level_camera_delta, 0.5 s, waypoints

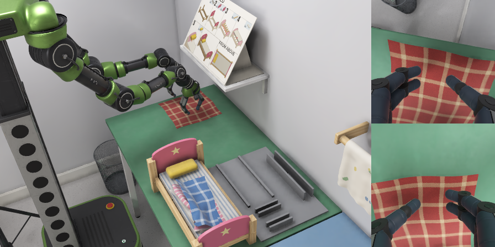R -65 1234 1716, -1 100 -1, -91 -2 -42, 39, tips 0 -29 145, 12 27 146, -12 28 147. L -140 1234 1882, -2 100 -1, 87 2 49, 39, tips 0 29 146, 12 -27 147, -12 -27 147. Base. Camera 1292, -5 61 79, 100 8 0

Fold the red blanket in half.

R509536508500500501501t500500500i500500500m500500500 L510535507500502500501i500500500m500500500 B500500500
